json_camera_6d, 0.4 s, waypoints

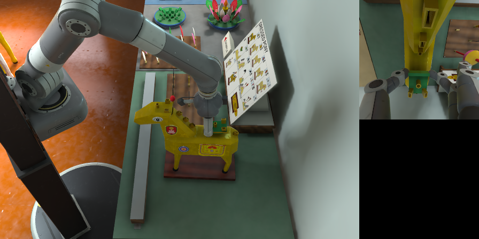R 105 18 1257, 7 60 80, 4 -80 60, 45, tips 0 -36 176, 30 104 173, 0 33 177, -30 107 171. Base. Camera 1266, -1 -63 -78
{"arm": {"position": [0.105, 0.018, 1.257], "rotation": [-0.996, 0.010, 0.086, 0.043, -0.801, 0.597], "gripper": 0.045, "thumb": [0.000, -0.036, 0.176], "index": [0.030, 0.104, 0.173], "middle": [0.000, 0.033, 0.177], "ring": [-0.030, 0.107, 0.171]}, "base": [0.000, 0.000, 0.000]}

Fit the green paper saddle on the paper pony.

{"arm": {"position": [0.106, 0.024, 1.264], "rotation": [-0.996, 0.013, 0.086, 0.042, -0.801, 0.598], "gripper": 0.031, "thumb": [0.000, -0.024, 0.173], "index": [0.030, 0.109, 0.169], "middle": [0.000, 0.015, 0.173], "ring": [-0.030, 0.108, 0.170]}, "base": [0.000, 0.000, 0.000]}
